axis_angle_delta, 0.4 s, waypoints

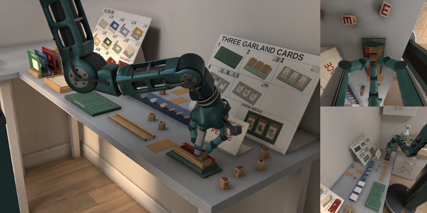R 394 -222 908, -2 22 -98, -93 35 9, 13, tips 0 -19 152, 15 9 151, -7 4 148. Base. Camera -149 -966 1406, 45 81 -38, 87 -49 0

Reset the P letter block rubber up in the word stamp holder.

position: 0.1 -0.4 -0.7; rotation: -0.83 -0.56 -0.05 0.1; gripper: 0.0; thumb: 0.1 1.0 -0.5; index: -1.0 -1.1 -0.6; middle: 0.0 0.0 0.1
